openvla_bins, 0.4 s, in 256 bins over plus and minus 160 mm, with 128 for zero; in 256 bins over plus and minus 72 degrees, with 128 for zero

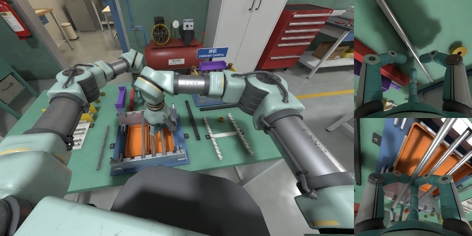R -72 42 552, -2 57 82, -99 12 -10, 6, tips 0 -15 131, 6 7 131, -6 7 130. L -197 -109 775, -1 66 75, 100 2 -1, 30, tips 0 23 133, 20 -12 133, -20 -12 132. Base. Camera 1334, 0 -66 -75

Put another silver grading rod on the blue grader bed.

129 128 128 128 128 128 0 128 128 128 128 128 128 128 128 128 129 129 127 128 128 128 54 128 128 128 128 128 128 128 128 128 128 128 128
